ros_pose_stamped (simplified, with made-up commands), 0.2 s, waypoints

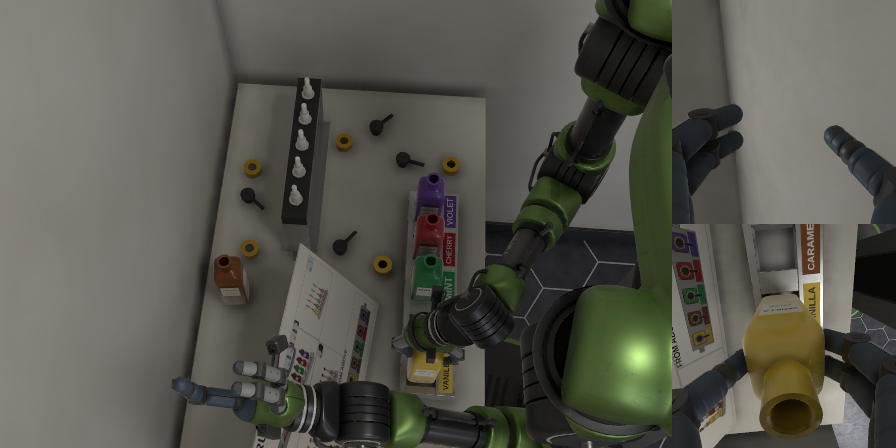R 230 78 185, -3 -1 -100, -98 -20 3, 48, tips 0 -32 145, 12 34 147, -12 33 147. L 462 324 691, 45 12 88, 85 23 -47, 63, tips 0 41 146, 12 -40 147, -12 -40 146. Base. Camera 263 470 1548, 13 -39 -91, -96 -29 -1
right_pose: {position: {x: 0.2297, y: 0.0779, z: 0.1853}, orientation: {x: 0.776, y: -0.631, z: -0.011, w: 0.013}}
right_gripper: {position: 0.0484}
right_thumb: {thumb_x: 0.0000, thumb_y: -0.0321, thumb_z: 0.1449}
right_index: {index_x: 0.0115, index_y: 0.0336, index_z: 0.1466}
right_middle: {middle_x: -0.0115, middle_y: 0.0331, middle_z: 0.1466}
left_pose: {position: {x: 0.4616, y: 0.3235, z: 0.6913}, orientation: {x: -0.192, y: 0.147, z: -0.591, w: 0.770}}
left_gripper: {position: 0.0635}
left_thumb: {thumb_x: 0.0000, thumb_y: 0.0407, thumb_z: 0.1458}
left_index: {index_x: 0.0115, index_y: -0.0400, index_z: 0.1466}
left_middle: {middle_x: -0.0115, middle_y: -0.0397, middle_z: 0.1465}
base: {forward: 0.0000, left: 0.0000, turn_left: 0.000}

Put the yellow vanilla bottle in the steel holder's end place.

right_pose: {position: {x: 0.2284, y: 0.0787, z: 0.1766}, orientation: {x: 0.776, y: -0.631, z: -0.011, w: 0.013}}
right_gripper: {position: 0.0338}
right_thumb: {thumb_x: 0.0000, thumb_y: -0.0053, thumb_z: 0.1355}
right_index: {index_x: 0.0115, index_y: 0.0113, index_z: 0.1407}
right_middle: {middle_x: -0.0115, middle_y: 0.0102, middle_z: 0.1407}
left_pose: {position: {x: 0.4615, y: 0.3235, z: 0.6913}, orientation: {x: -0.192, y: 0.147, z: -0.591, w: 0.770}}
left_index: {index_x: 0.0115, index_y: -0.0397, index_z: 0.1466}
left_middle: {middle_x: -0.0115, middle_y: -0.0394, middle_z: 0.1464}
